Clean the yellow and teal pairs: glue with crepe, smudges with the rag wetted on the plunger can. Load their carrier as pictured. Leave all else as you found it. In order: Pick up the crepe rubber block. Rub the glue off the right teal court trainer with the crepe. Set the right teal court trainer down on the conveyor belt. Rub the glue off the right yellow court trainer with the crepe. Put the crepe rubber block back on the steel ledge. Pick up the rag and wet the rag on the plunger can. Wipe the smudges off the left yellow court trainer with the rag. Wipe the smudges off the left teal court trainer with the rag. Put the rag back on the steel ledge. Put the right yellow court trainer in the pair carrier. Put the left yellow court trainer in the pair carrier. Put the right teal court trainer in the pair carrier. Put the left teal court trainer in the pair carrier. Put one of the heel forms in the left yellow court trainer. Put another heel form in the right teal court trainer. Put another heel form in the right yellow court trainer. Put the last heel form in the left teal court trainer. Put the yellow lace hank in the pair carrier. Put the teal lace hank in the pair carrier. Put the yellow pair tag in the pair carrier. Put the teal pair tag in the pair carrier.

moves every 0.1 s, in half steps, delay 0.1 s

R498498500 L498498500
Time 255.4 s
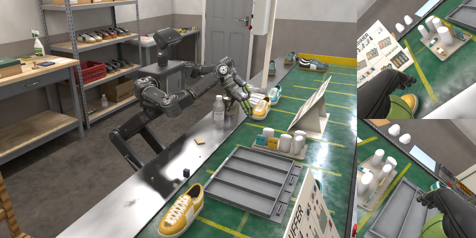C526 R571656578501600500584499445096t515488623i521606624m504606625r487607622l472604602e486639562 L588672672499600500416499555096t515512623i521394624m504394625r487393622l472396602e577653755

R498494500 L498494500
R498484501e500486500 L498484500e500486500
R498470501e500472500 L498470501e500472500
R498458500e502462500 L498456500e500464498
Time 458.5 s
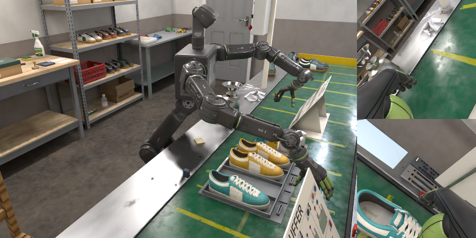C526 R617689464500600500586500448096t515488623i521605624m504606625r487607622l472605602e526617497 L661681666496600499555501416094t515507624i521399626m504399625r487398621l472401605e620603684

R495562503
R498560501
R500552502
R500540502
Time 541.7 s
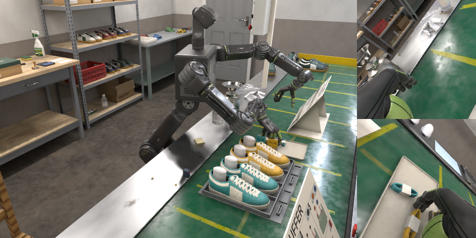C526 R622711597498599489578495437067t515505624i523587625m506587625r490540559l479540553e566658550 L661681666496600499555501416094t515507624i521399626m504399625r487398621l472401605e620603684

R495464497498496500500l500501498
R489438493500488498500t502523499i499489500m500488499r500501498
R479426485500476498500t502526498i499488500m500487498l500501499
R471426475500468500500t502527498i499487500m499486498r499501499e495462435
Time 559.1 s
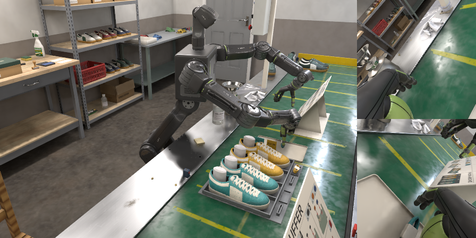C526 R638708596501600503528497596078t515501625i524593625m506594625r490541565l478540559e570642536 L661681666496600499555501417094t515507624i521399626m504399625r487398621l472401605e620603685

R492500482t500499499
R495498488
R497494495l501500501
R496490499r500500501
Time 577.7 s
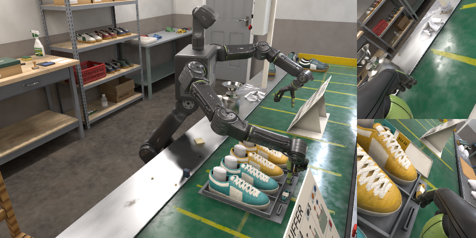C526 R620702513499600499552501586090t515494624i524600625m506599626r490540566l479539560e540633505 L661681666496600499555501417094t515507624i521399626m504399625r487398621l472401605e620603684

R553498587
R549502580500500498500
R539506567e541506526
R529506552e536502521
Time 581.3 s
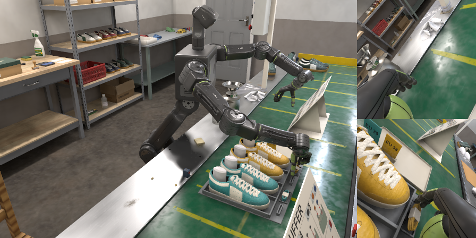C526 R628707528500600501552500586090t515494624i524600625m506599626r490540566l479539560e548637511 L661681666496600499555501417094t515507624i521399626m504399625r487398621l472401605e620603685

R498500500
R498502501
R498498501
Ri499499500
Rm500499500
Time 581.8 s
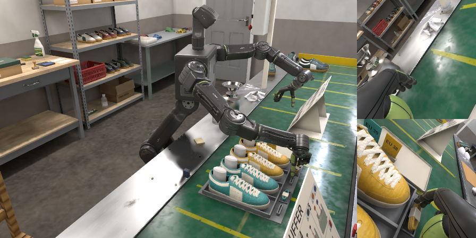C526 R628707528500600501552499586090t515494624i524600625m506600625r490540566l479539560e548637511 L661681666496600499555501417094t515507624i521399626m504399625r487398621l472401605e620603684

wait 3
R500498502
R501498502i500499501
hold
R502500500
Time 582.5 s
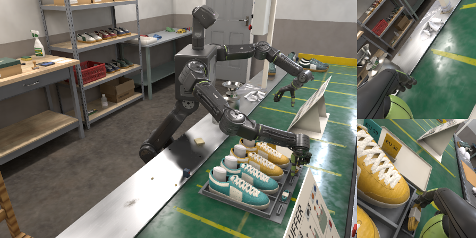C526 R629707528500600501551499586090t515494624i524599626m506599625r490540566l479539560e548637511 L661681666496600499555501416094t515507624i521399626m504399625r487398621l472401605e620603684

R504500501i499500500
hold
hold
R500500502
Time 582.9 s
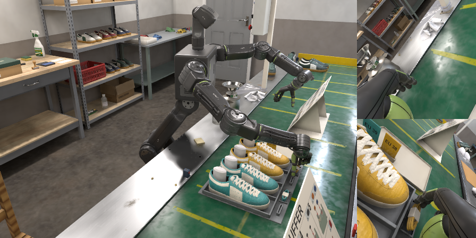C526 R629707528500600501551499586090t515494624i524599626m506599625r490540566l479539560e549637512 L661681666496600499555501417094t515507624i521399626m504399625r487398621l472401605e620603684

hold
hold
hold
R498498501i498500499
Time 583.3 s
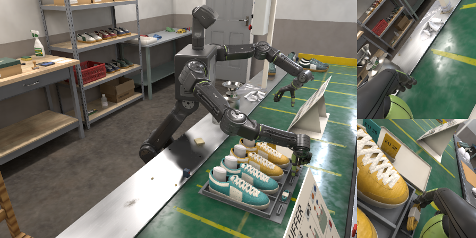C526 R629707528500600501551499586090t515494624i524599626m506599625r490540566l479539560e549637512 L661681666496600499555501417094t515507624i521399626m504399625r487398621l472401605e620603684

R498494501
R500490500
R500488502i499501500
R498490501i501501500
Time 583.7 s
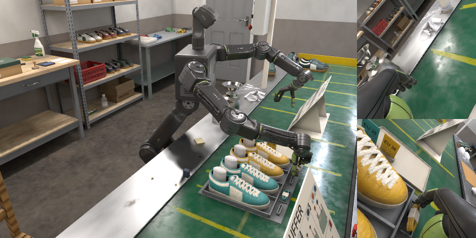C526 R630706528500600501551499586090t515494624i522599625m506599625r490540566l479539560e549636511 L661681666496600499555501417094t515507624i521399626m504399625r487398621l472401605e620603684

hold
R498496501
hold
R499496506
R505494520
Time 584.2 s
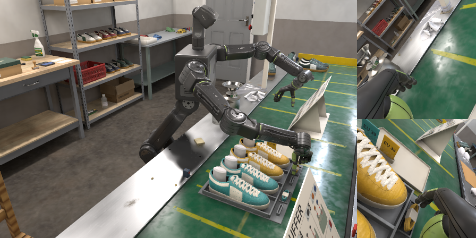C526 R630706528500600501551500586090t515494624i523600625m506599625r490540566l479539560e548636511 L661681666496600499555501417094t515507624i521399626m504399625r487398621l472401605e620603685

R514492534
R520494546500498500500
R520498546
R516502535
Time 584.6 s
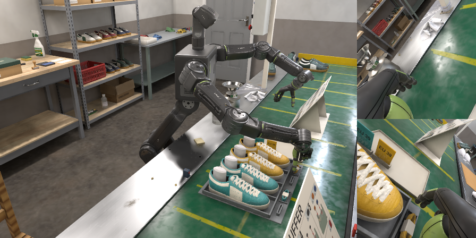C526 R634705536500600500551500586090t515494624i523600625m506599625r490540566l479539560e552637514 L661681666496600499555501417094t515507624i521399626m504399625r487398621l472401605e620603685

R509504523
R503502511
hold
hold
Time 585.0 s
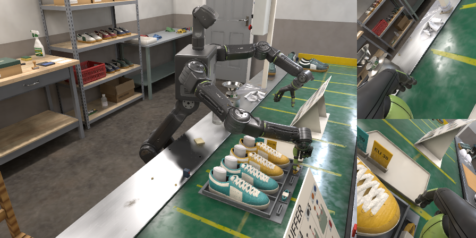C526 R635706539500600500551500586090t515494624i523600625m506599625r490540566l479539560e553637515 L661681666496600499555501417094t515507624i521399626m504399625r487398621l472401605e620603685

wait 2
R498500501
hold
R498500501
R498500501
R498500501
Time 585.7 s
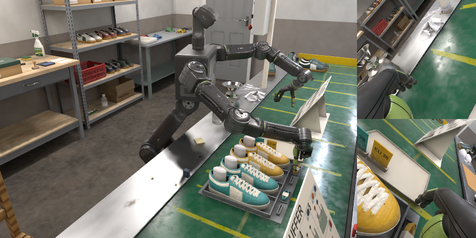C526 R635707539500600500551500586090t515494624i523600625m506599625r490540566l479539560e553638515 L661681666496600499555501417094t515507624i521399626m504399625r487398621l472401605e620603685

R498500501
R498500501
R498502500
R498498501
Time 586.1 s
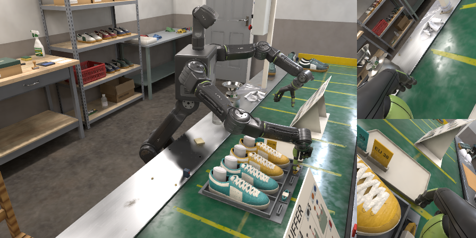C526 R635707539500600500551500586090t515494624i523600625m506599625r490540566l479539560e554638516 L661681666496600499555501417094t515507624i521399626m504399625r487398621l472401605e620603685

hold
hold
hold
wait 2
R498498500
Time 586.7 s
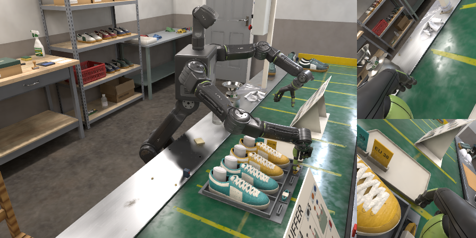C526 R635707539500600500551500586090t515494624i523600625m506599625r490540566l479539560e553638516 L661681666496600499555501417094t515507624i521399626m504399625r487398621l472401605e620603685

R500498500t501501501
hold
R500498500
R500500500t500501500
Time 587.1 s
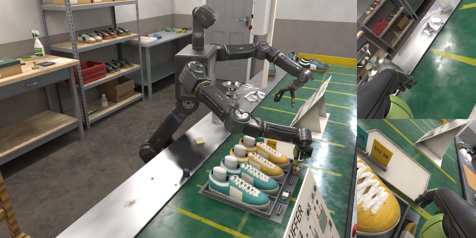C526 R635707539500600500551500586090t516494625i523600625m506599625r490540566l479539560e554638516 L661681666496600499555501417094t515507624i521399626m504399625r487398621l472401605e620603685

hold
R500500502
hold
R498498501500500500500t499501500
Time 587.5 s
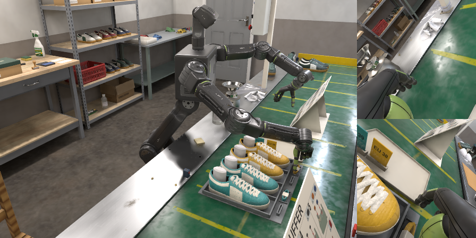C526 R636707539499600500551500586090t516494625i523600625m506599625r490540566l479539560e554638516 L661681666496600499555501417094t515507624i521399626m504399625r487398621l472401605e620603685

hold
Rt499502500
hold
Rt499502500
R494494507
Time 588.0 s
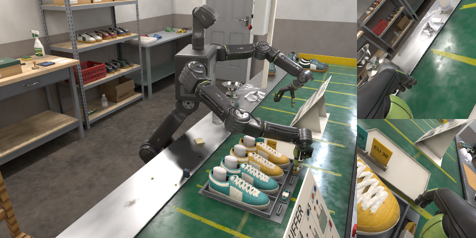C526 R636707539499600500551500586089t515495624i523600625m506599625r490540566l479539560e554638516 L661681666496600499555501416094t515507624i521399626m504399625r487398621l472401605e620603685

R491492510500500498500
R487496511t500499500
R487500509
R492500508
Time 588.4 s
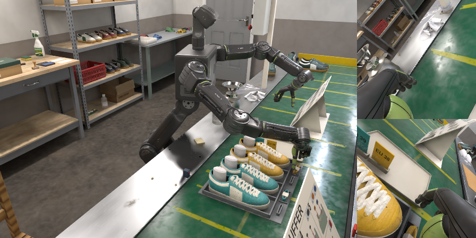C526 R634707541500600500551500586089t515495624i523600625m506599625r490540566l479539560e552638514 L661681666496600499555501417094t515507624i521399626m504399625r487398621l472401605e620603685

R497498503
hold
hold
hold
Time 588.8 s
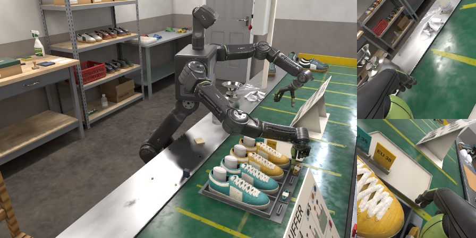C526 R633707541500600500551500586090t515494624i523600625m506599625r490540566l479539560e552638514 L661681666496600499555501417094t515507624i521399626m504399625r487398621l472401605e620603685

R500500500t501500500
hold
R500500500
R500502498
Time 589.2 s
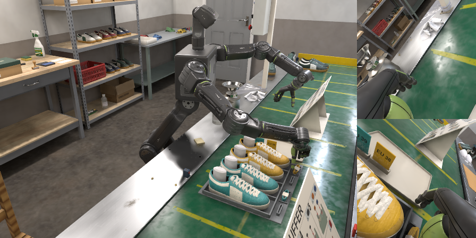C526 R634707541500600500551500586090t516494624i523600625m506599625r490540566l479539560e552638515 L661681666496600499555501417094t515507624i521399626m504399625r487398621l472401605e620603685

hold
hold
R498502500t498501500
hold
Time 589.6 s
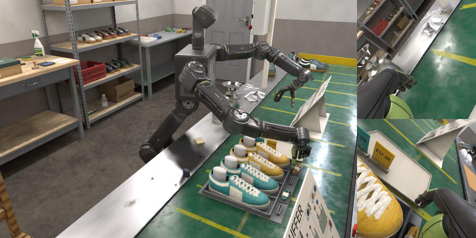C526 R634707541500600500551500586090t516494624i523600625m506599625r490540566l479539560e552638515 L661681666496600499555501417094t515507624i521399626m504399625r487398621l472401605e620603684

hold
hold
hold
R498478501t500512500i500486500m500488500
R498456501
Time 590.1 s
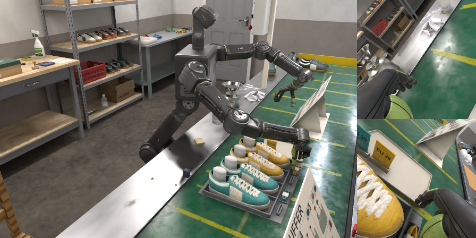C526 R634707541500600500551500586089t515495624i523599625m506598625r490540566l479539560e552638515 L661681666496600499555501417094t515507624i521399626m504399625r487398621l472401605e620603685

R498436501t500511500i500487500m500488500
R494426507t500511500i500487500m500488500
R485424529500498500500t500512500i500487500m500488500
R472434555500496502500t500511500i500488500m500488500e488466481
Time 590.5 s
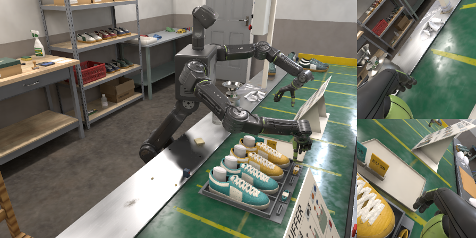C526 R634694542501600500551500586054t515511625i523579625m506581626r490540566l479539560e550632510 L661681666496600499555501417094t515507624i521399626m504399625r487398621l472401605e620603685

R463456577498494501500t500510500i500488500m500488500
R458476591498494501500t500509500i500496500m500489500
R454488596498494501500t500510500i500495500m500494500
R452490595500494502500t501503499m500497499
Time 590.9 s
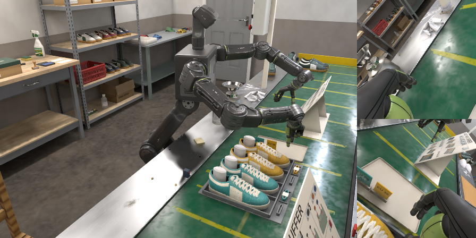C526 R626686558500600498548502588028t515524625i523568625m506566626r490540566l479539560e548628508 L661681666496600499555501417094t515507624i521399626m504399625r487398621l472401605e620603684

R455494594500494502500t502515496i499489498m500492497r500501498l500500498
R458502587500494502500t501506499i500498500m500497499r500500499l500500499
R472520557500496502500t501514496i499495498m500494498r500500498l500500498
R486534525t499494502i501504501m500504502r500500501l500500501
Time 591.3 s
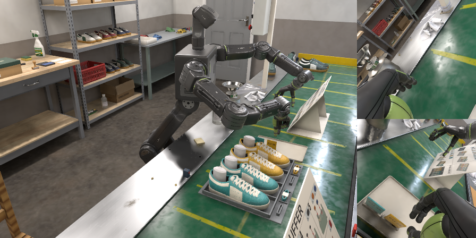C526 R617686577499600497544503590011t516535623i523561625m506561624r490540565l478539559e550630510 L661681666496600499555501417094t515507624i521399626m504399625r487398621l472401605e620603684

R495526505t499493502
R498508500
hold
hold
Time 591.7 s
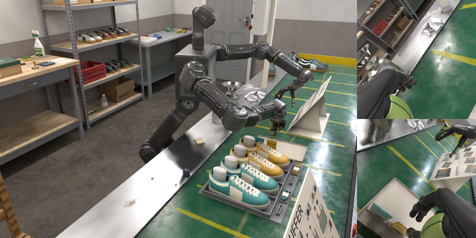C526 R616691578498600497544504590019t515530624i524564625m506564625r490540566l478539559e550632510 L661681666496600499555501416094t515507624i521399626m504399625r487398621l472401605e620603684

R499506498502504499500
R497516495505510497500e491504496
R495528495503512497500
R497534497502508499500
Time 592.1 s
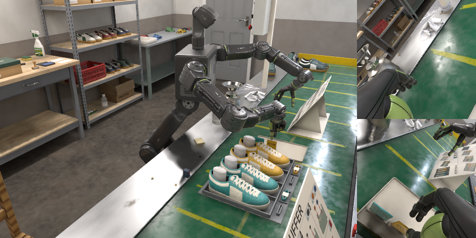C526 R616693578500600499548501588019t515529624i524564625m506564626r490540566l478539560e548633509 L661681666496600499555501416094t515507624i521399626m504399625r487398621l472401605e620603684

R498534500502504499500
R500528500
R498518501
hold
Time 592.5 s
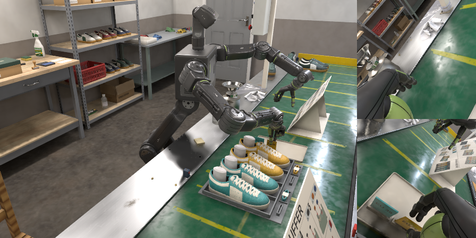C526 R616700577500600500550500586019t515529624i524564625m506564626r490540566l478539560e547636510 L661681666496600499555501417094t515507624i521399626m504399625r487398621l472401605e620603684

hold
hold
Rt501516498i497490499m498488497
hold
Ri498489498m499489497
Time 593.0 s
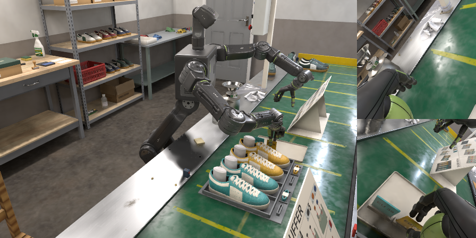C526 R616701577501600500550500586006t516537624i522559625m505558624r490540566l478539560e547636510 L661681666496600499555501417094t515507624i521399626m504399625r487398621l472401605e620603684

Rt501506499i499492498m500493498
Rt501510497i499488495m501489495
Rt501515495i499485494m501487493
Rt502520493i499484493m501486492
